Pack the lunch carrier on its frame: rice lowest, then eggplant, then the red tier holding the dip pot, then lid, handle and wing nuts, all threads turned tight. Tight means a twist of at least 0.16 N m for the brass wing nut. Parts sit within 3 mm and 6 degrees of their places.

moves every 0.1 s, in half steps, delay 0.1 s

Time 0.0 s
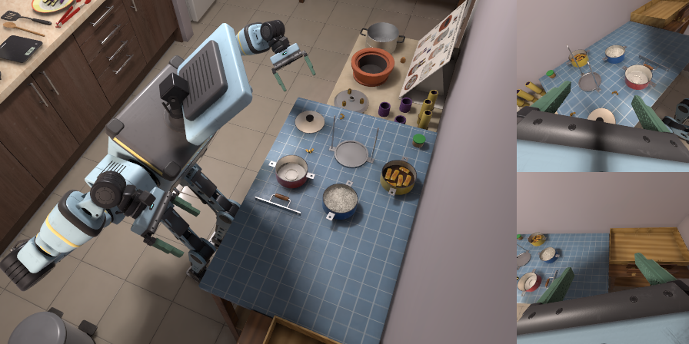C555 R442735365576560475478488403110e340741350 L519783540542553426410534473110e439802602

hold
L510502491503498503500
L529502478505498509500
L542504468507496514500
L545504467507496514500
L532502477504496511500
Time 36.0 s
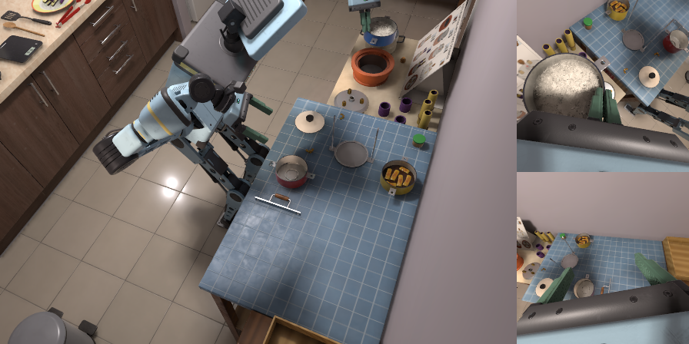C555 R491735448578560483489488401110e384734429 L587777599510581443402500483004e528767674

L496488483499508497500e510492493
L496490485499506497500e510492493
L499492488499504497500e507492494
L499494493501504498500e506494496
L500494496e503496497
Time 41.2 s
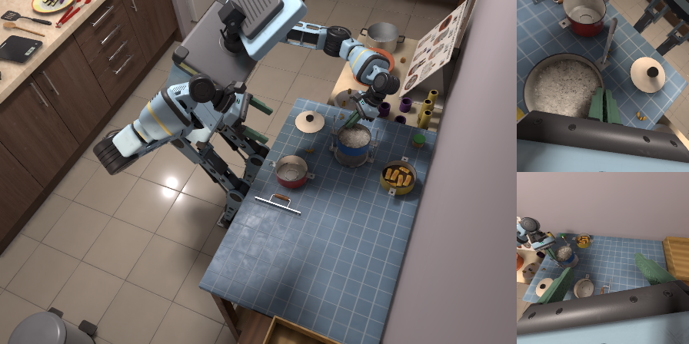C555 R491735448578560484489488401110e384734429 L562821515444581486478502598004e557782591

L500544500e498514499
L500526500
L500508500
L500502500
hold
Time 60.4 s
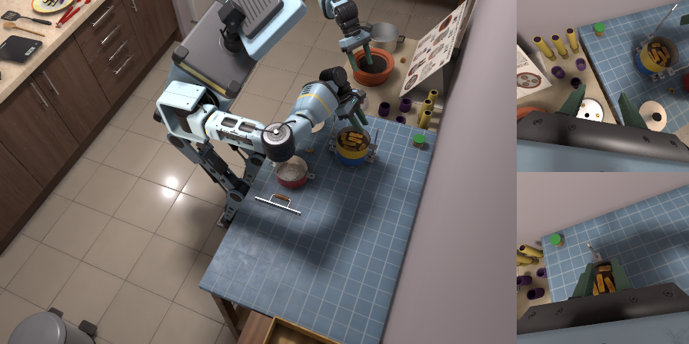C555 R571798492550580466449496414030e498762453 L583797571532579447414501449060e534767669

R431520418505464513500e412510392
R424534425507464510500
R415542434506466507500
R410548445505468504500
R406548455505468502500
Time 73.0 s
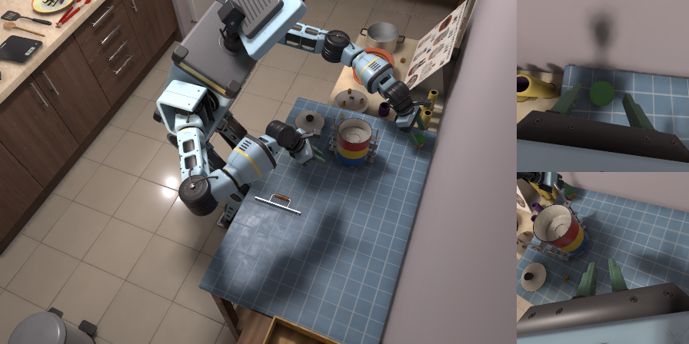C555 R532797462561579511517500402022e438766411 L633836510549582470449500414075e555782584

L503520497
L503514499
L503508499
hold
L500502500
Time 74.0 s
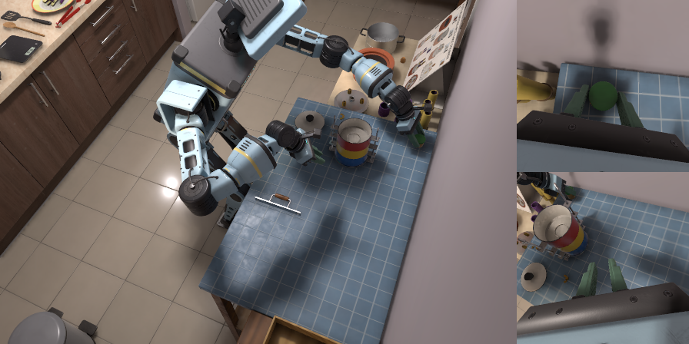C555 R532797462561579511517500402022e438766411 L634841510549582470449499414046e554784580

L500500500500500500490
L500500500500502500490
hold
hold
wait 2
L500494500
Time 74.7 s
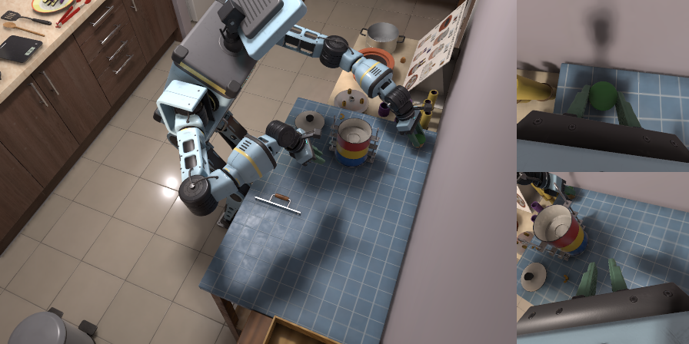C555 R532797462561579511517500402022e438766411 L634841510548582470449499414045e554784580

L498484499
L496464500500502500500
L489446500500506500500
L478424495500514500500
L468410493500520500500
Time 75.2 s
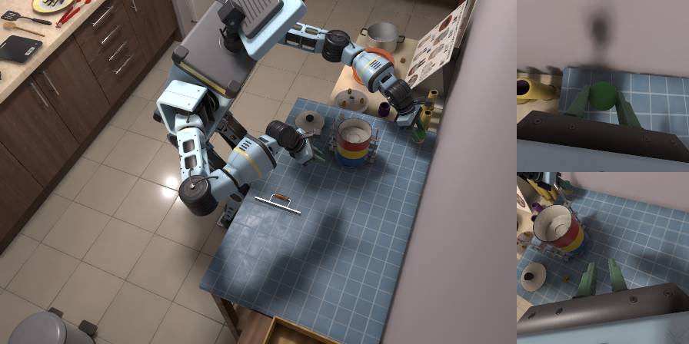C555 R532797462561579511517500402022e438766411 L632832509548582468446499416045e556781584

L462398492500524500500
L458394492499528502500
L458394492499530502500
L456394492500528500500
L450400489500528500500
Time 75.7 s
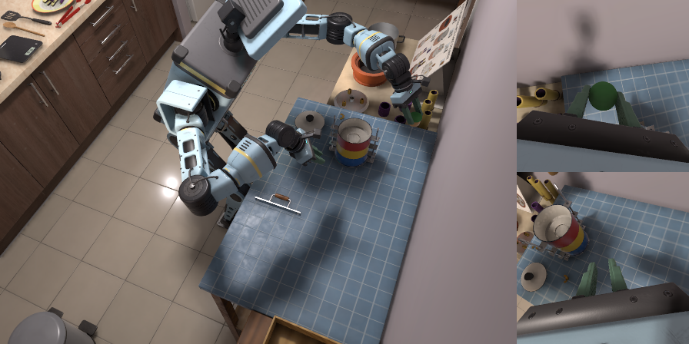C555 R532797462561579511517500402022e438766411 L621803507539582457427499432045e559769595

L443412490502528501500
L427436488501528503500
L410460487499528502500
L397482486500530500500
L387496483500530500500e501498527
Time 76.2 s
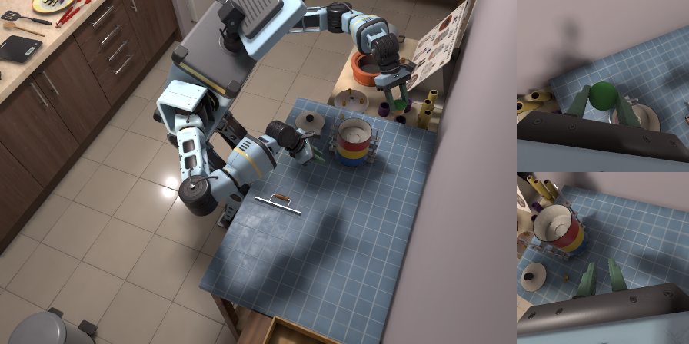C555 R532797462561579511517501402022e438766411 L603786505527582450413499451045e559761601

L385504483499528502500
L389508484501528503500
L403526486501528503500
L427550488499528502500
L455568493499524502500
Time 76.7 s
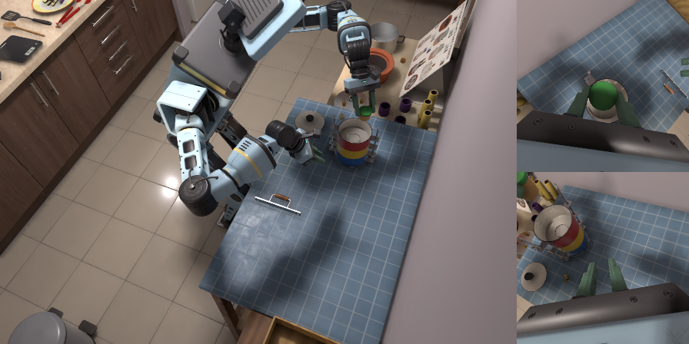C555 R532797462561579511517500402022e438766411 L572789501511582444402499479045e560762606

L477576497500518500500
L487568499500510500500
L494554499500504500500
L498544499500502500500
L500536500
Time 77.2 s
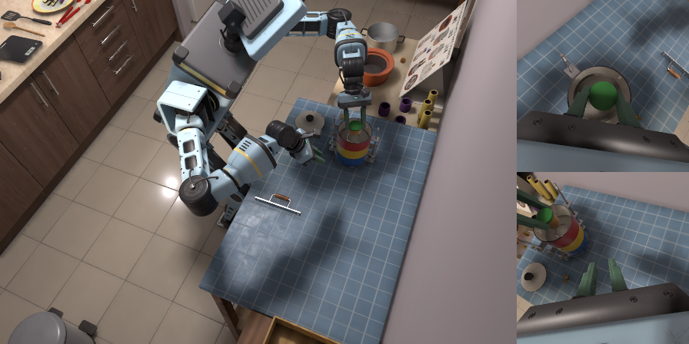C555 R532797462561579511517500402022e438766411 L567806500505582443400499491045e560773607

L502524501
L500514500
hold
hold
hold
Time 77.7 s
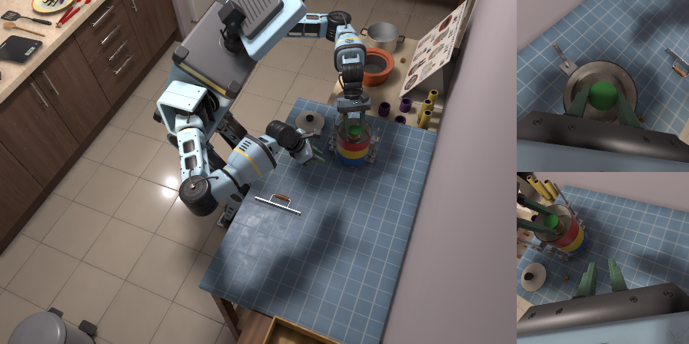C555 R532797462561579511517500402022e438766411 L567811500505582443400499491045e560776608

L500500500
L500504500498500499500
L501506498496500498500e499500506
L503508499496500498500e499502506
L502510501496500500500e499506506
L500516500
L500514500498500499500
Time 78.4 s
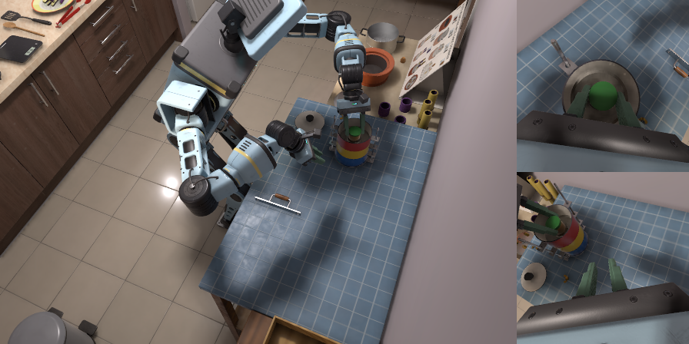C555 R532797462561579511517500402022e438766411 L567813500505580441400500491045e560777609

L500512500
L500508500
L500504500
L500504500
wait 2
L500500500
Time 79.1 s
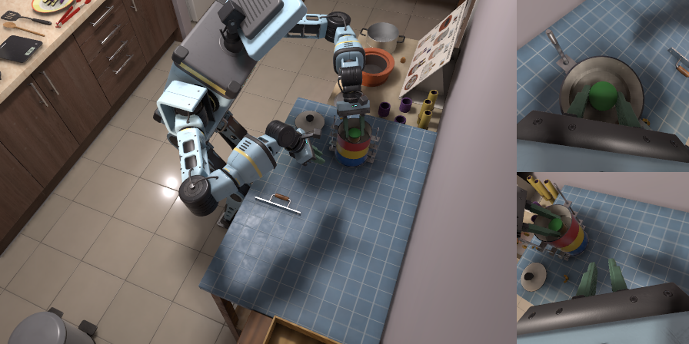C555 R532797462561579511517500402022e438766411 L567816500505580440400500491045e560778609

hold
hold
hold
L500500500500500500514
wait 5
L500498500
L500492500
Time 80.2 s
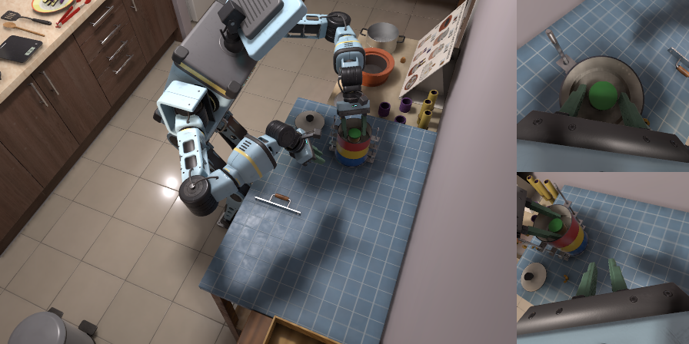C555 R532797462561579511517500402022e438766411 L567816500505580440400500491059e560778609

L500482500
L500466500
L499448502
L495430507500502500500
L492420518501504498500
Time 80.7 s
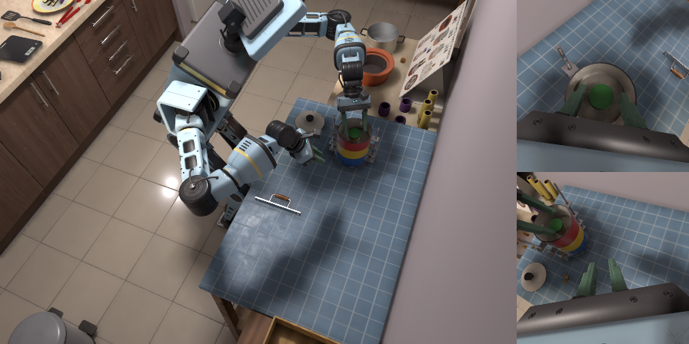C555 R532797462561579511517500402022e438766411 L567808500505580440400500491059e560775609

L487414534502508496500
L479422548503512497500
L467452564503514497500
L456490577503516497500e490494572
L449530580503518499500e485512579
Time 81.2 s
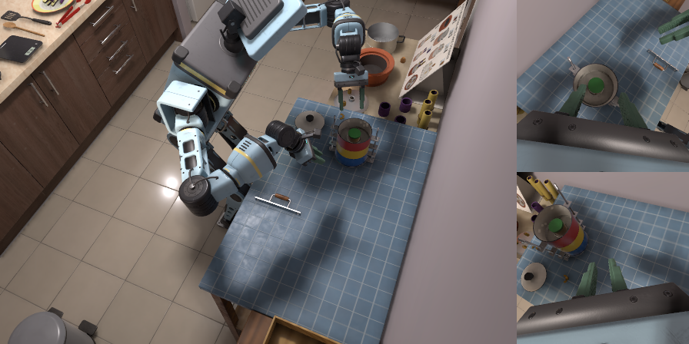C555 R532797462561579511517501402022e438766411 L562788511503581441400503500059e560766617

L446560579504518502500
L444578574504516502500
L442586568502516501500
L440586563501516503500
L439586560500514504500
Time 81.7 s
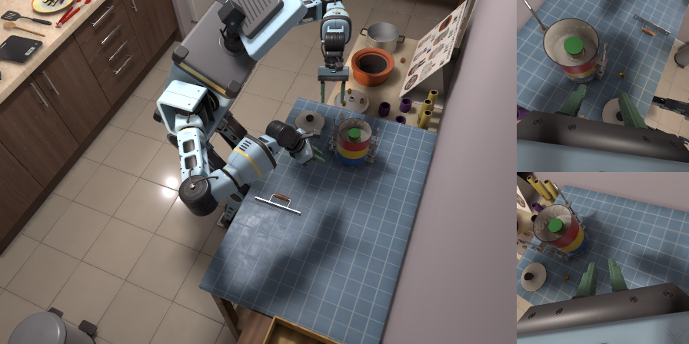C555 R532797462561579511517501402022e438766411 L547804532494582443401504515059e554773639

L438584556500512504500
L442578549500512504500e468522547
L452570534500510504500
L470556519501506503500
L484538506
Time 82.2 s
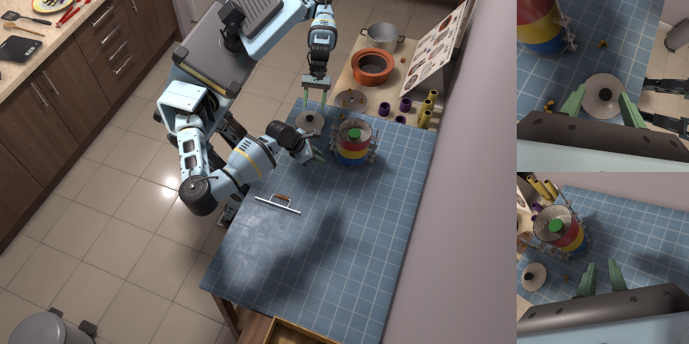C555 R532797462561579511517501402022e438766411 L531826546485582444404500526059e545782653

L496520500
L498508499
hold
hold
L501504498
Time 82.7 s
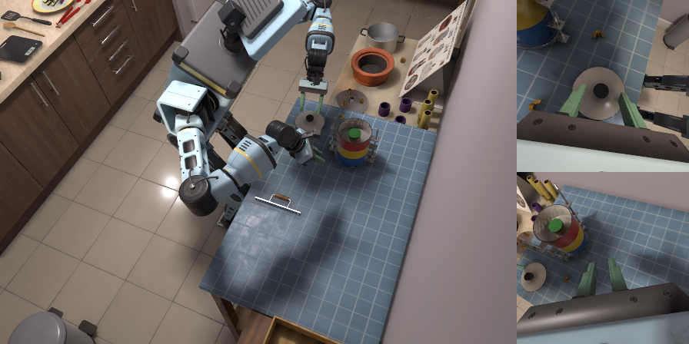C555 R532797462561579511517500402022e438766411 L529832547484582445404500528059e545784654

L502510496498500499500
L501518494
L500524491
L498526490
L499524493
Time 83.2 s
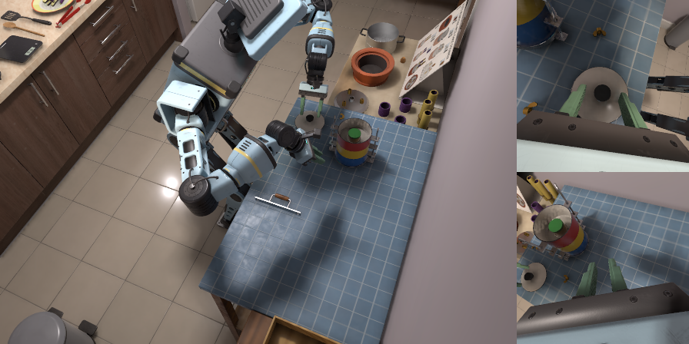C555 R532797462561579511517500402022e438766411 L529836545484582444404500528059e545786653

L500518496
L499512497
hold
hold
L500500500500500500460
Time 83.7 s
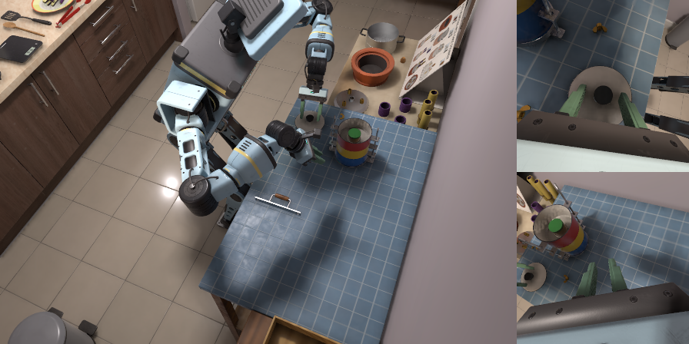C555 R532797462561579511517500402022e438766411 L529840544484582444404500528059e545789651

L500500500500500500460
L500500500500500500460
L500500500500500500460
hold
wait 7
L499494502
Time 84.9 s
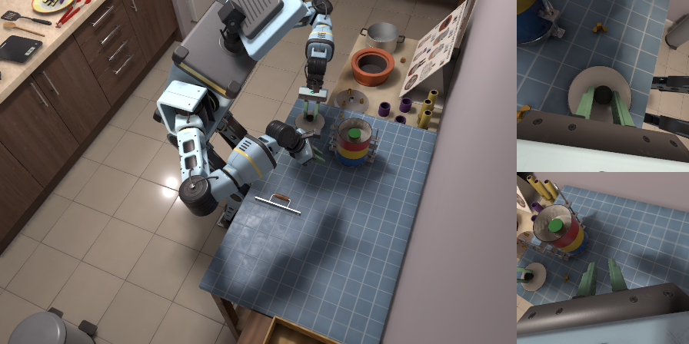C555 R532797462561579511517500402022e438766411 L529840544484582444404500528030e545789651

L502484501
L506464496498498499500
L511444490498496499500e511472494
L521424483500492500500
L530408476502488501500
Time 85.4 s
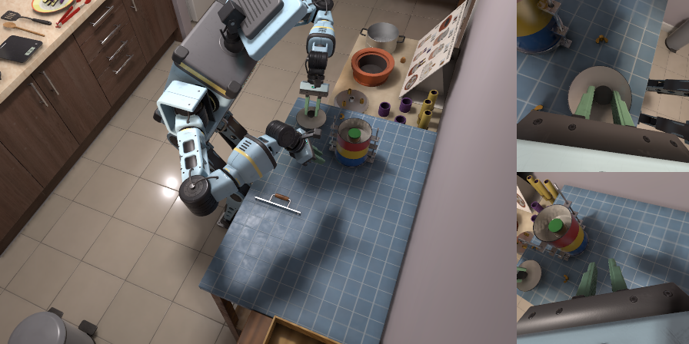C555 R532797462561579511517500402022e438766411 L530833543486581444403501526030e546785651

L537398470500484500500
L539396465500482500500
L540394463500482500500e527448459
L543396462500480500500e524444456
L544396460500478500500e522448451
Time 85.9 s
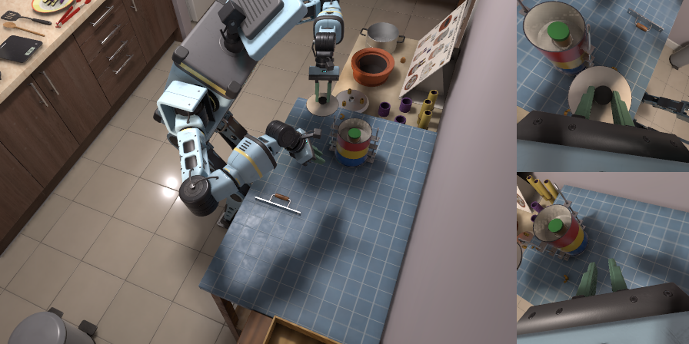C555 R532797462561579511517500402022e438766411 L541802534495582443400500510030e553774642

L544400458500478500500e520450445
L548406451499474497500e517446442
L551416444499470497500
L557444435498464499500
L559478430500458500500
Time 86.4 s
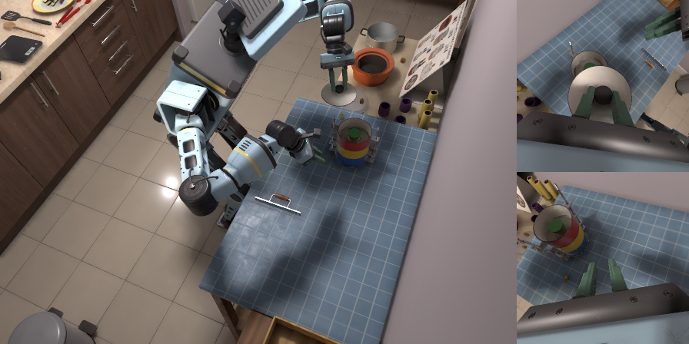C555 R532797462561579511517500402022e438766411 L554776520509582443401500484030e558759626

L552522431501458498500
L543560436499460497500
L531584448498464499500
R500500500 L521590461498472499500e503530458
L513580475498482499500
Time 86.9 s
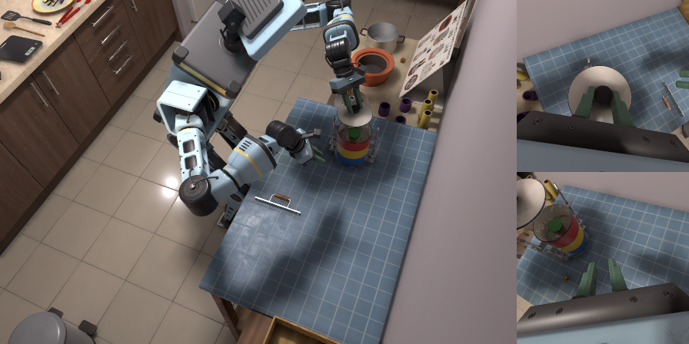C555 R532797462561579511517500402022e438766411 L566788503529582450414500449030e560759606

L506560487500490500500
L502540496500494500500
L498522499
hold
hold
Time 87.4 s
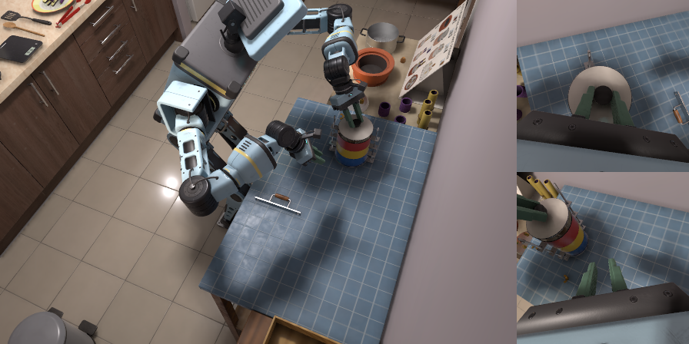C555 R532797462561579511517500402022e438766411 L567800500533581452418500443030e560764602

hold
L500502500
L500504500
L500506500
L499508502
L499510502
L500512500501500503500
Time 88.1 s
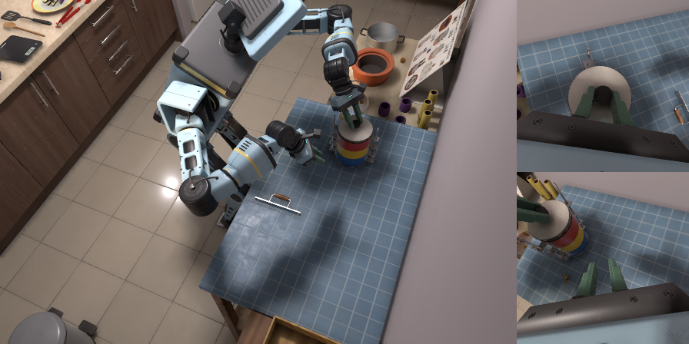C555 R532797462561579511517500402022e438766411 L567801500533581452418500443030e560765603

L500512500
L500510500500500500500
L500506500
L500504500
hold
